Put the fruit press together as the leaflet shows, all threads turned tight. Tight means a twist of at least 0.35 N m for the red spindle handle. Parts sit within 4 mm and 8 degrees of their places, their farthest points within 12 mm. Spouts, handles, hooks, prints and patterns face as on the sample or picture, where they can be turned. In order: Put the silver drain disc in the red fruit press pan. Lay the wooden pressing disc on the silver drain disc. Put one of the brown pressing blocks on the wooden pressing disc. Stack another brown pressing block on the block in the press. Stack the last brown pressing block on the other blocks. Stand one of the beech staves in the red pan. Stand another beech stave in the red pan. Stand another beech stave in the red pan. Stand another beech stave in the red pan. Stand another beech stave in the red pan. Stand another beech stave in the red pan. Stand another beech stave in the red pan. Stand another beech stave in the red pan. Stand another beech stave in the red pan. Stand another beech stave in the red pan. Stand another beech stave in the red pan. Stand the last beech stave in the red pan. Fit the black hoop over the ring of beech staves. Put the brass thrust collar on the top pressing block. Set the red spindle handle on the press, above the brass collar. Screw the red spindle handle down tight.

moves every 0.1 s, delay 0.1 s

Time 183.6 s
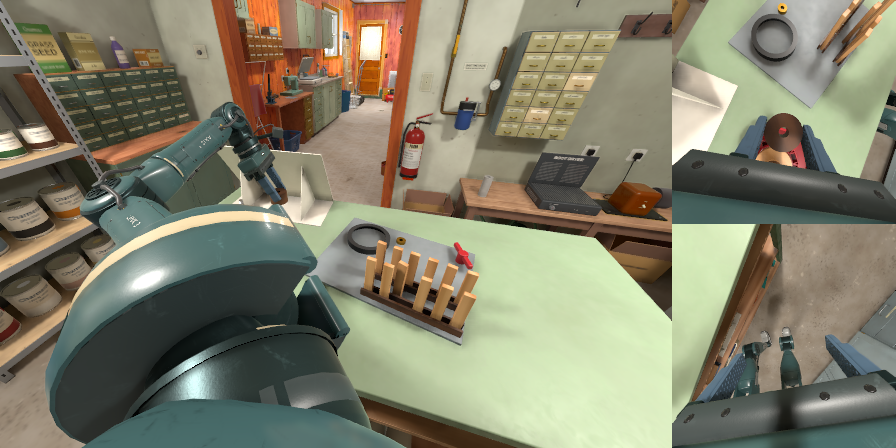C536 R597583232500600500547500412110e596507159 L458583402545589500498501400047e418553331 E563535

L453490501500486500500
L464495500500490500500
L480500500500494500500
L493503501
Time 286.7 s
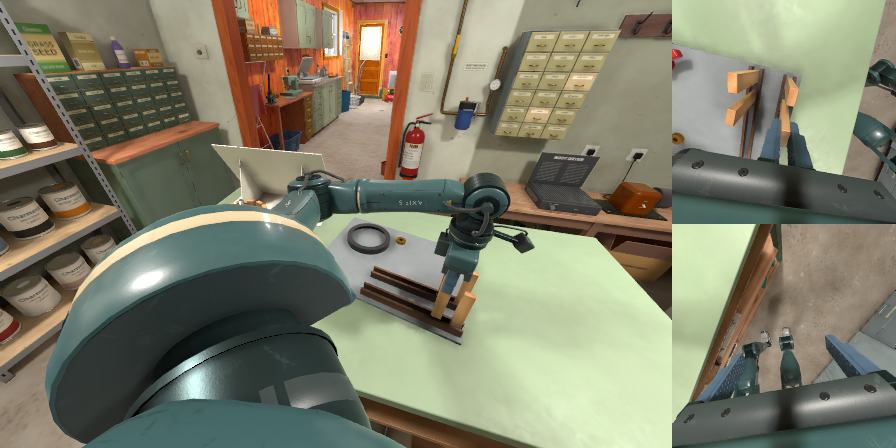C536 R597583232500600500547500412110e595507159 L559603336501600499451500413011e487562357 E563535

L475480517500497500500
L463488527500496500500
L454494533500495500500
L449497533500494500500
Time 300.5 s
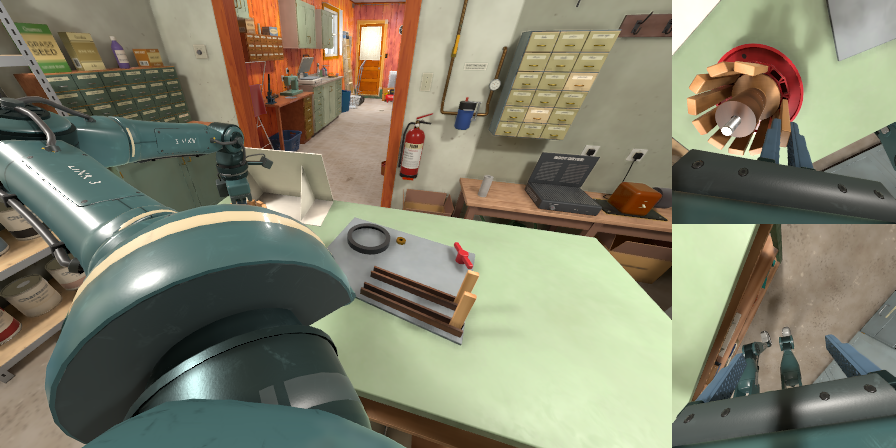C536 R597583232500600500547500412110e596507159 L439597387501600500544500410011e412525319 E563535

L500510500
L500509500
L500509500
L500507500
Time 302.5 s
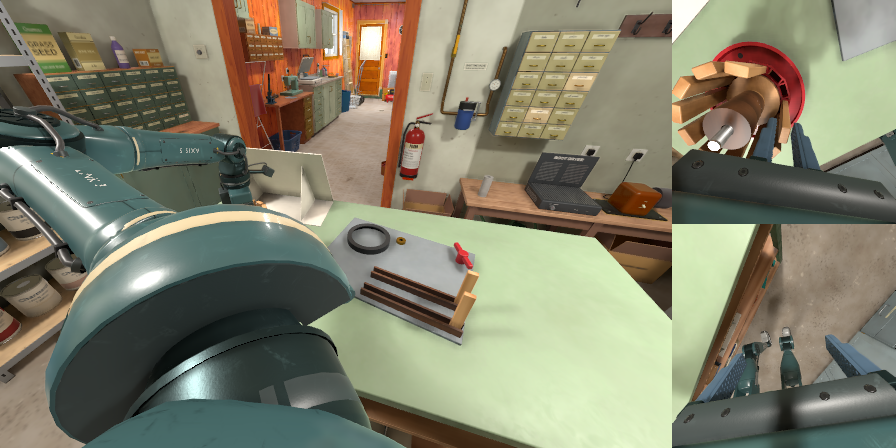C536 R597583232500600500547500412110e596507159 L440601387501600501544500410022e412527319 E563535

L529485499500506500500
L544492496500509500500
L552497489500511500500e508503514
L555500481500511500508e508505514
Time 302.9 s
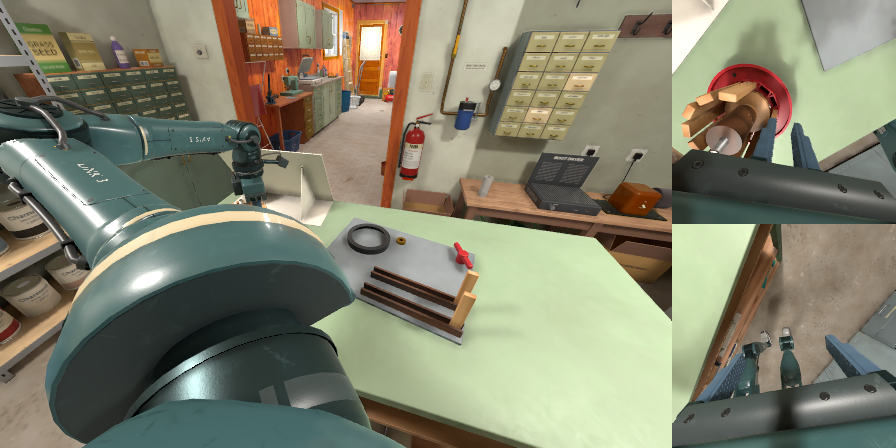C536 R597583232500600500547500412110e596507159 L452595387501600501536500407022e415525322 E563535

L555501476500511500500e510503515
L554501474500512500500e512504517
L555501473499512499500e515508521
L555501473499512499500e517512524
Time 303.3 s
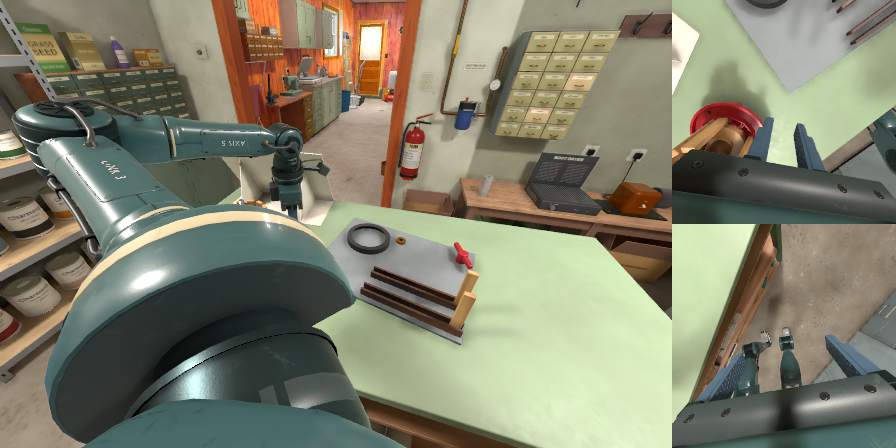C536 R597583232500600500547500412110e596507159 L476595377500600501518501402030e419527329 E563535

L555501473500512500500
L554500473500512500500
L554501473500512500500
L554501473500511499500
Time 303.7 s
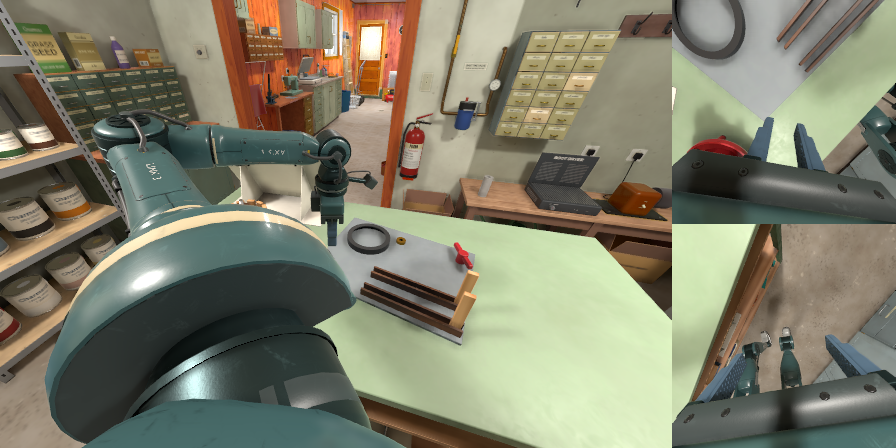C536 R597583232500600500547500412110e596507159 L501595364500600500500500400030e429533341 E563535

L554501473499511499500
L554501473499512500500
L555501474500512500500
L555500473500512500500
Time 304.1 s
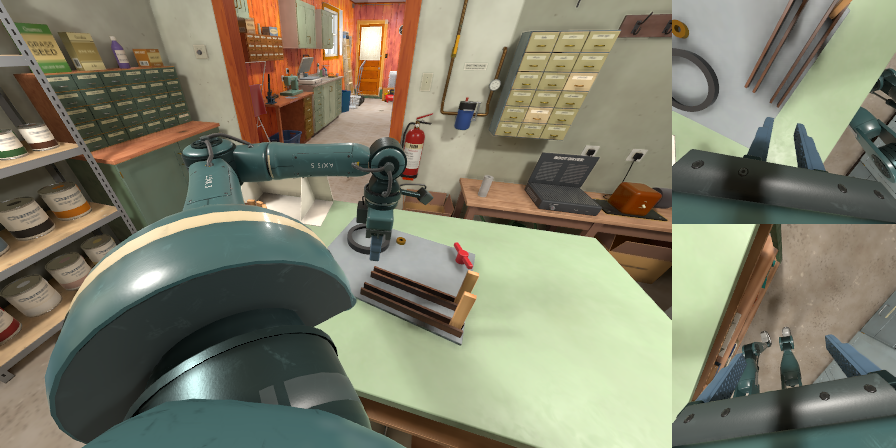C536 R597583232500600500547500412110e596507159 L525596352501600499482499402030e450546355 E563535

L555500473500512500500e564523509
L554501473500512499500e563515503
L553502473500511499500
L550502475500511500500
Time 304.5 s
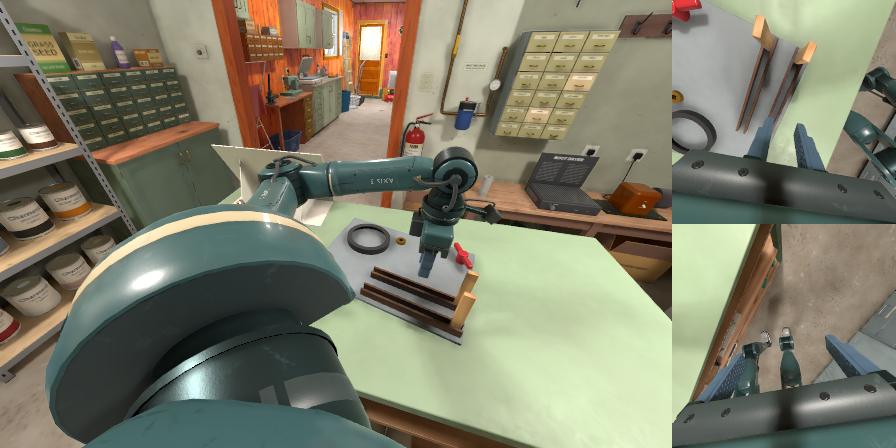C536 R597583232500600500547500412110e596507159 L549596340500600499464499407030e478557359 E563535

L540505480500509499500
L527509486500506499500
L514509493
L504507498500501500500
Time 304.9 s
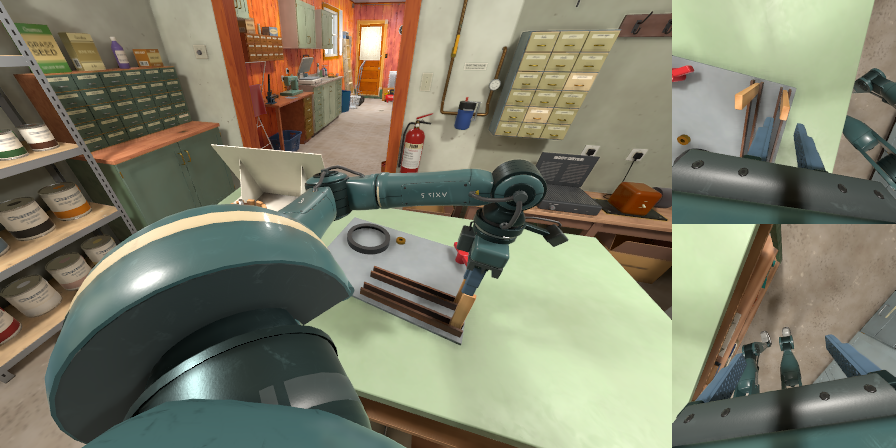C536 R597583232500600500547500412110e595507159 L567598331500600499452499412030e497561356 E563535

L500504500
hold
hold
hold
hold
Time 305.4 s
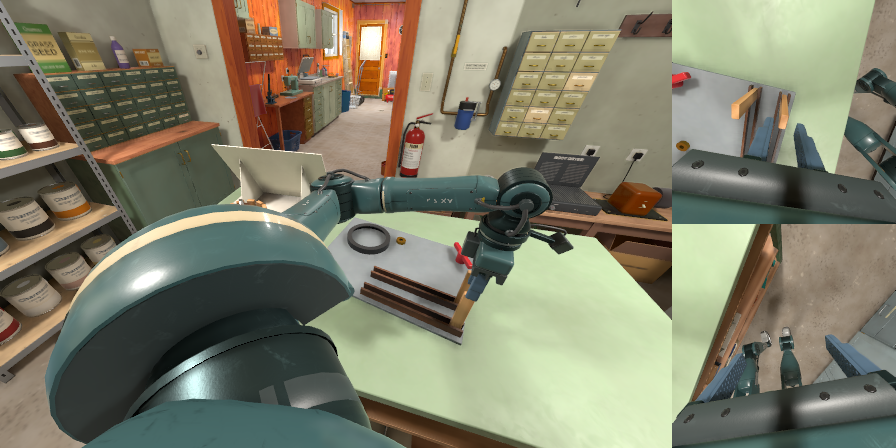C536 R597583232500600500547500412110e596507159 L568600331500600499451499413030e498561355 E563535

L500502500500500500489
L500505500
L501510500
L501514500
L500517499500501500500
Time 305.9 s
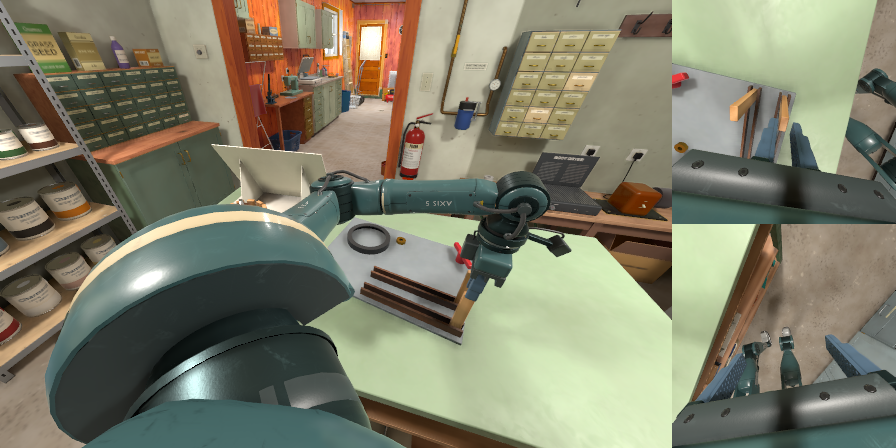C536 R597583232500600500547500412110e596507159 L568602331500600499451499413019e498562355 E563535

L499517500
L499513500
L500508500
hold
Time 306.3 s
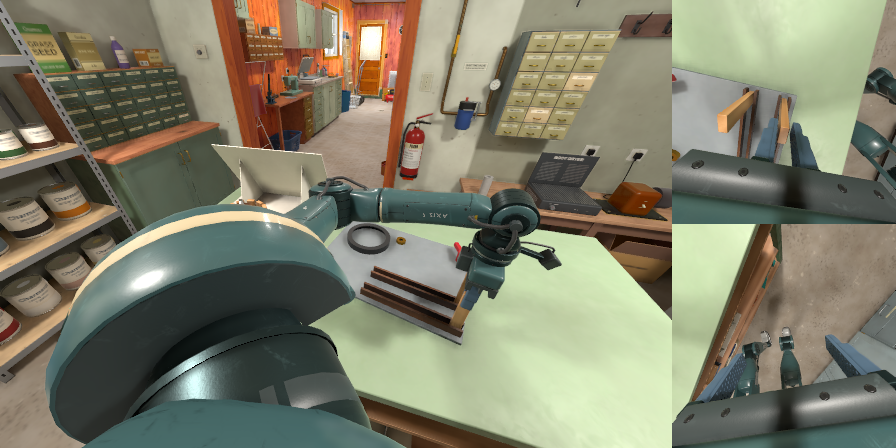C536 R597583232500600500547500412110e596507159 L568609331500600499451499413019e497565355 E563535

hold
L500500500500500500481
hold
hold
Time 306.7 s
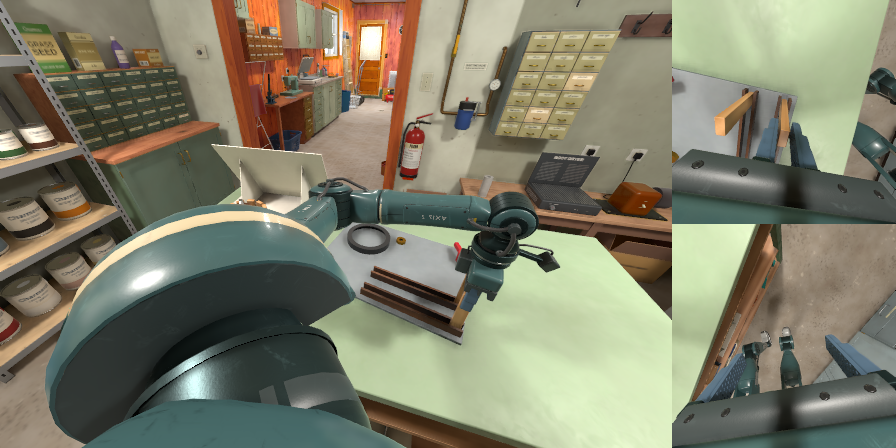C536 R597583232500600500547500412110e596507159 L568610331500600499451499413013e497565355 E563535

hold
hold
hold
L500494500
L500487500
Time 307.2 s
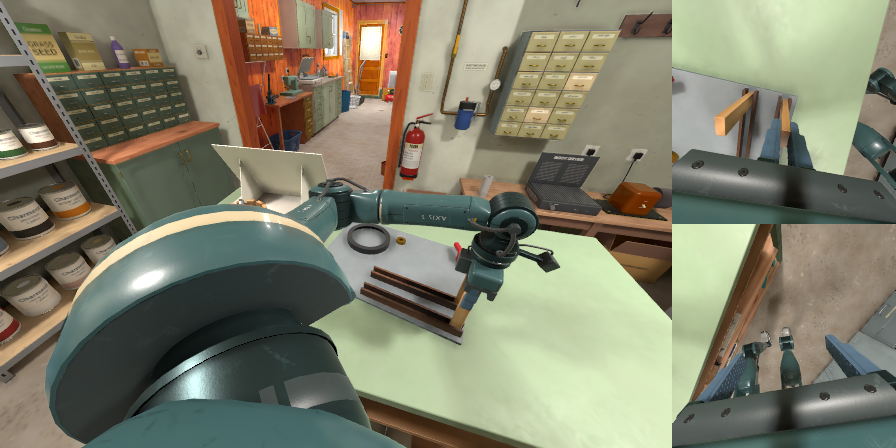C536 R597583232500600500547500412110e596507159 L568610331500600499451499413011e497565355 E563535

L499479500500499500500
L496473502500498500500
L485474508500495500500
L473480514500490500500
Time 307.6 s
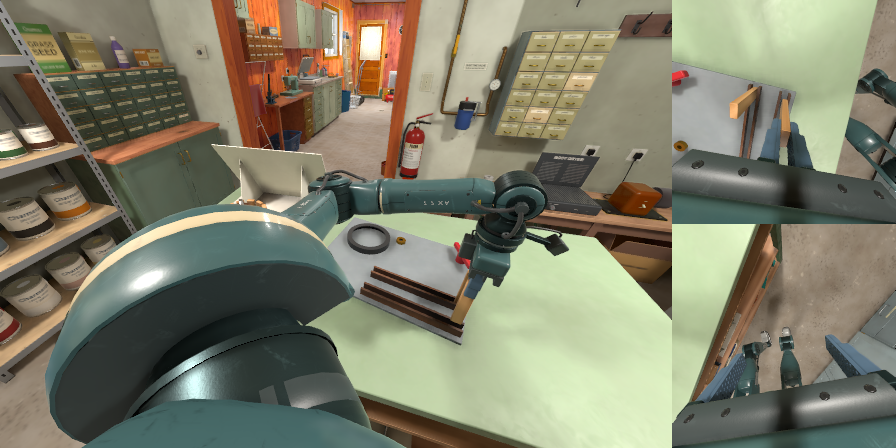C536 R597583232500600500547500412110e595507159 L567600331501600499453500412011e497562356 E563535

L460488520500485500500
L450494525500482500500
L445497527500480500500
L444497528500479501500
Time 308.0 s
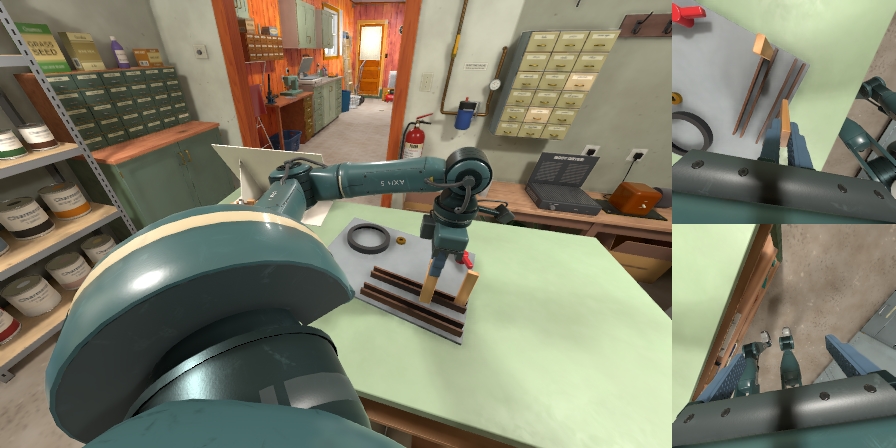C536 R597583232500600500547500412110e595507159 L548595341502600500475500403011e479557359 E563535

L445497528500480501500
L445497527500480500500
L445497527500480500500
L445497528500480501500
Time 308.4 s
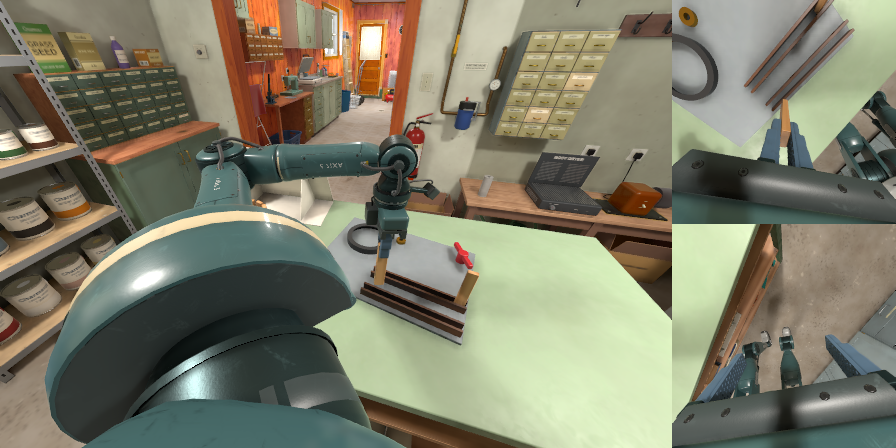C536 R597583232500600500547500412110e595507159 L523594353501600500507500400011e450546355 E563535

L445497528500480501500
L445497528500480500500e460475468
L444497528500479500500
L445497528500480500500
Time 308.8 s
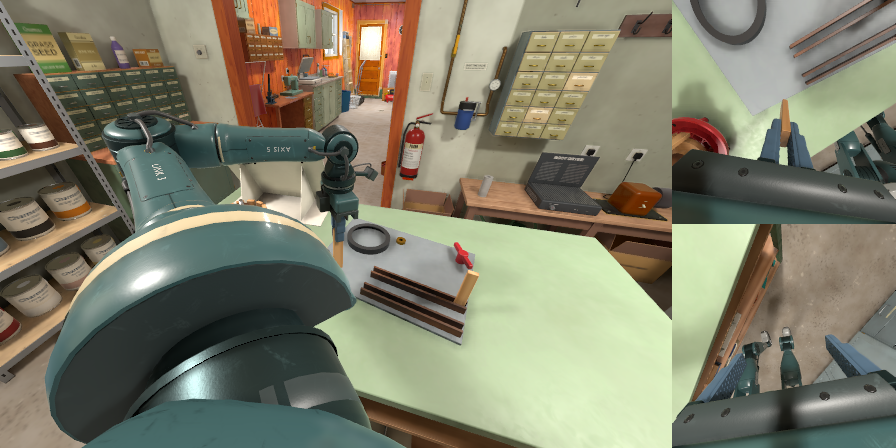C536 R597583232500600500547500412110e596507159 L498593366501600500537499407011e429533342 E563535

L445497528500480501500
L445497528500480501500
L445497527500480500500e486494480
L446497527501480500500e489497484
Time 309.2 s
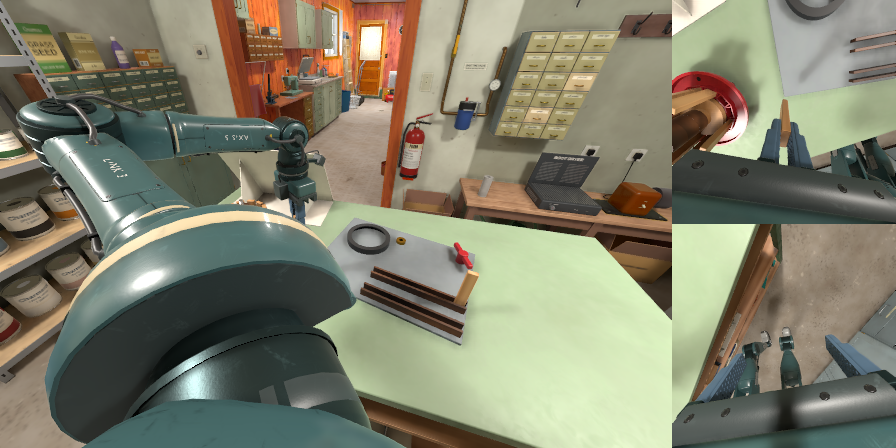C536 R597583232500600500547500412110e596507159 L474591378501600500564499423011e419526329 E563535

L448499526501482501500e493498489
L452502524500485501500
L462507519500491501500
L473510514501496501500
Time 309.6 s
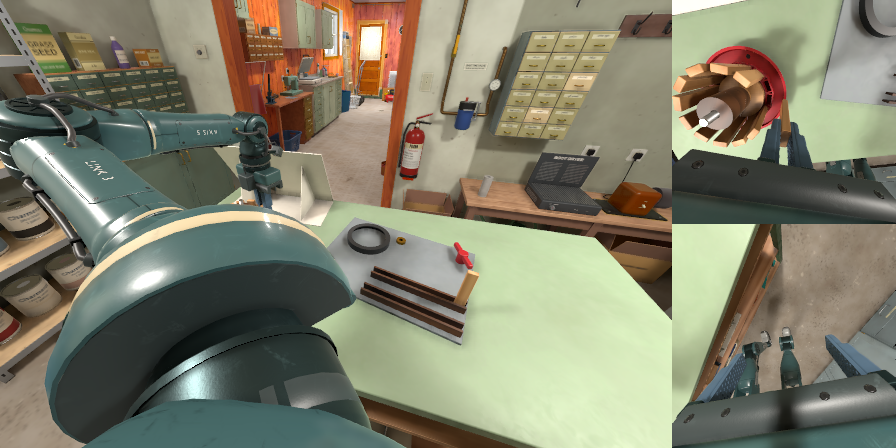C536 R597583232500600500547500412110e596507159 L451592389501600500582499442011e416525324 E563535

L485509508
L494506503500499500500
L498503501
hold
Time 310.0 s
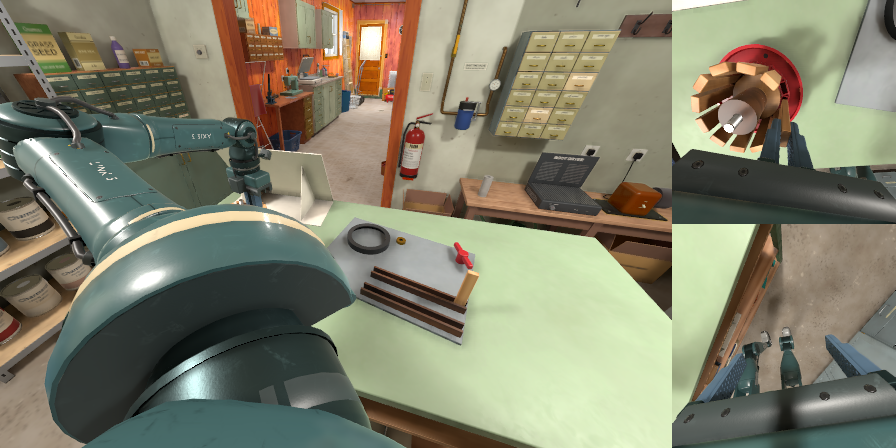C536 R597583232500600500547500412110e596507159 L445595392501600501583500444011e416526324 E563535

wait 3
L501502500
L501504500
L500507500
L500509500
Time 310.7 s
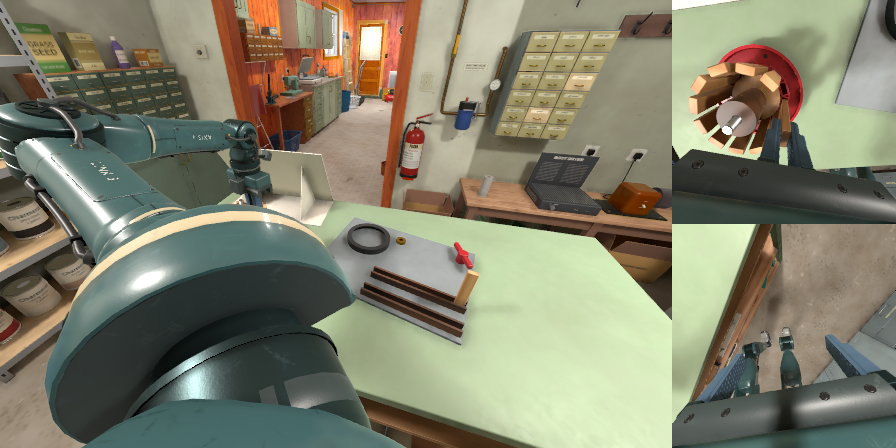C536 R597583232500600500547500412110e596507159 L446596393501600501583500444011e416526325 E563535

L500509500
L500509500
L500510500
L500509500
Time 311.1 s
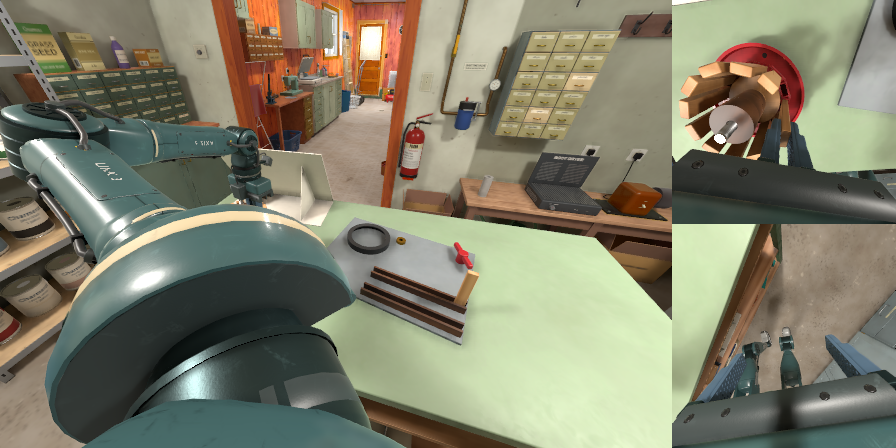C536 R597583232500600500547500412110e596507159 L445600393501600501583500444011e416527325 E563535

L500507500
L500505500
hold
hold
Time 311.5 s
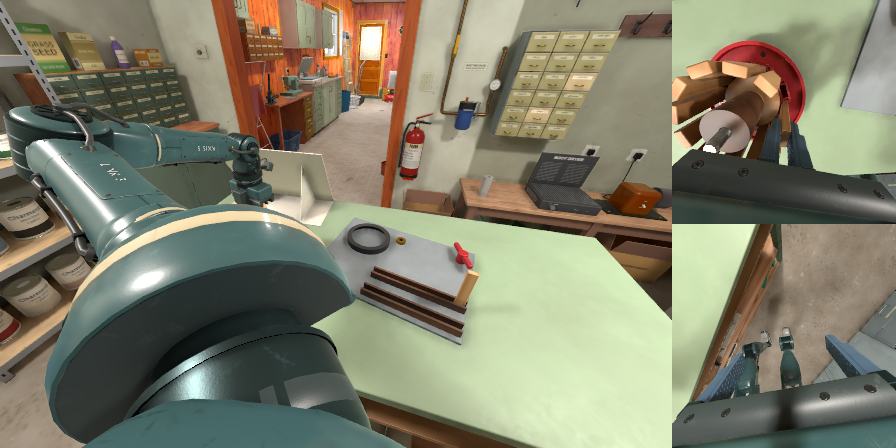C536 R597583232500600500547500412110e596507159 L445603393501600500583500444011e416527326 E563535

hold
L500500500500500500511
hold
hold
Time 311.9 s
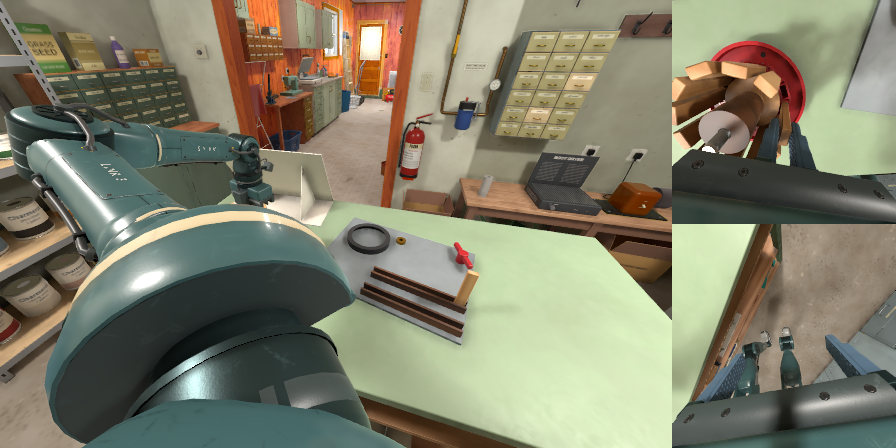C536 R597583232500600500547500412110e596507159 L445603393501600501583500444019e416527326 E563535

hold
hold
hold
hold
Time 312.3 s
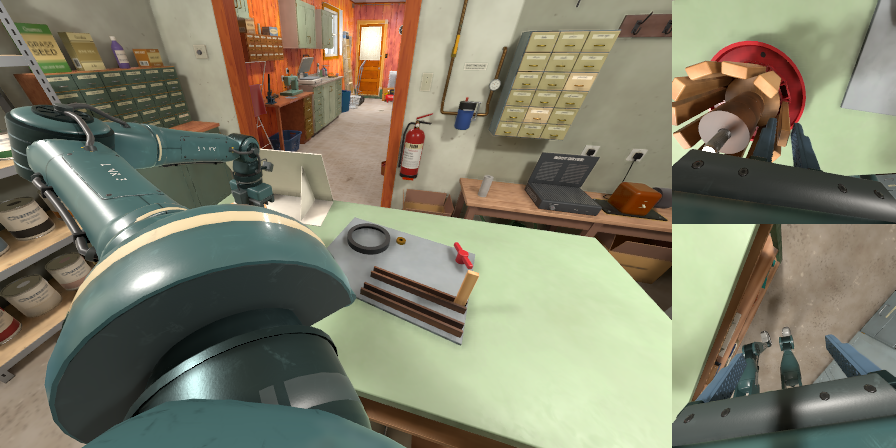C536 R597583232500600500547500412110e596507159 L445603393501600501583500444022e416527326 E563535

hold
hold
hold
hold
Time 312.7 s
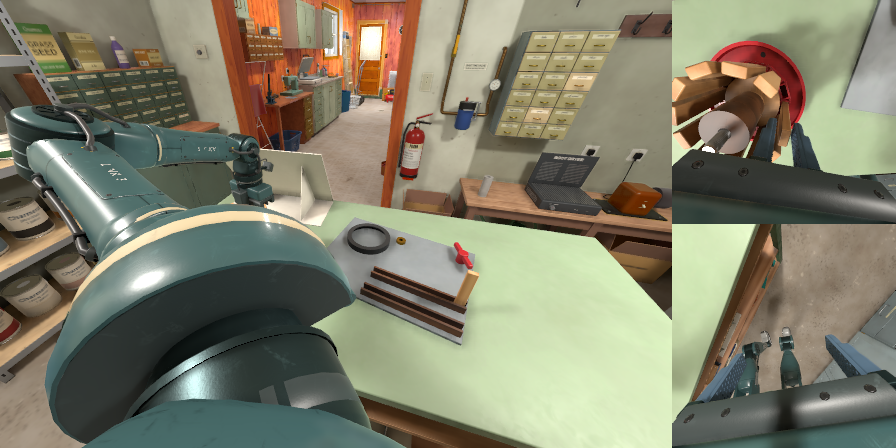C536 R597583232500600500547500412110e596507159 L445603393501600501583500444022e416527326 E563535

L500495500
L501488499e498500497
L505479498500498500500e498498496
L512474496500495500500e499496497
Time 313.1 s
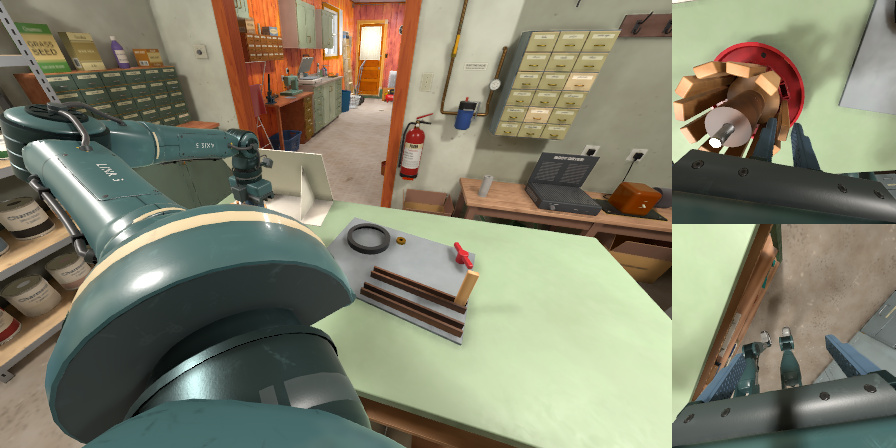C536 R597583232500600500547500412110e596507159 L446600392501600501583500445022e416527325 E563535

L526475491500490500500
L539480486500485500500
L549489482500481500500
L556497481500479500508
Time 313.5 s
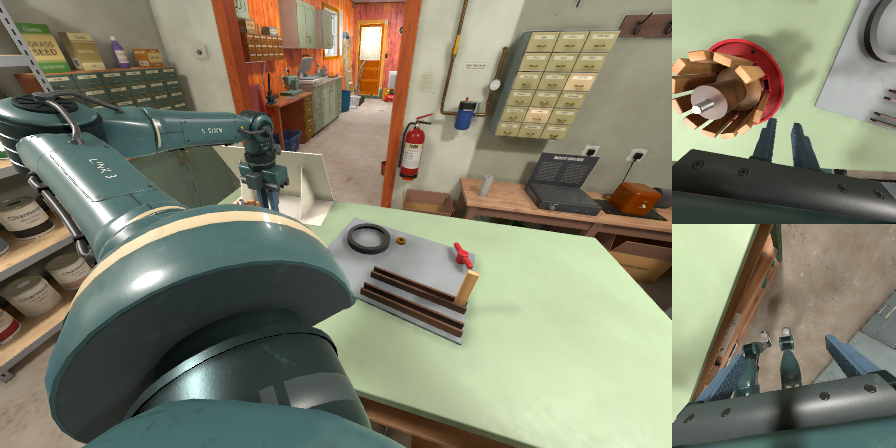C536 R597583232500600500547500412110e596507159 L459590388501600501592500461022e417524325 E563535

L558500480499479500500
L558500480499479499500
L557500480500478499500e519513525
L558500479500478500500e524519529
